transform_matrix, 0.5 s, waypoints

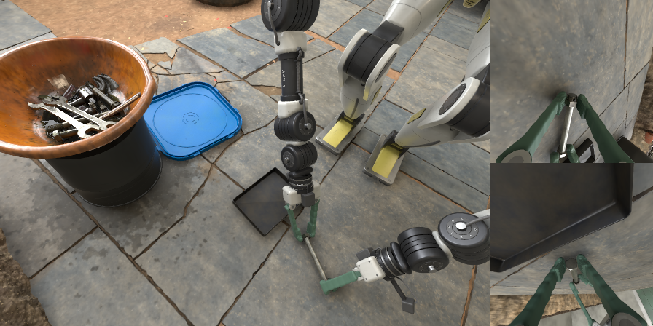R 462 5 24, 34 54 -77, -85 53 -1, 25. L 542 134 28, 49 -31 -82, 68 -46 57, 23. Camera 793 -37 747, -47 -29 -83, -62 78 8
right matrix: -0.409 -0.845 0.345 0.462 -0.654 0.535 0.535 0.005 -0.637 -0.007 -0.771 0.024; gripper: 0.025
left matrix: 0.554 0.676 0.485 0.542 0.832 -0.461 -0.308 0.134 0.016 0.574 -0.818 0.028; gripper: 0.023

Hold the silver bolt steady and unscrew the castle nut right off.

right matrix: -0.387 -0.849 0.360 0.461 -0.676 0.526 0.516 0.005 -0.627 -0.044 -0.778 0.006; gripper: 0.000
left matrix: 0.563 0.706 0.430 0.522 0.826 -0.496 -0.266 0.146 0.025 0.505 -0.863 0.000; gripper: 0.000
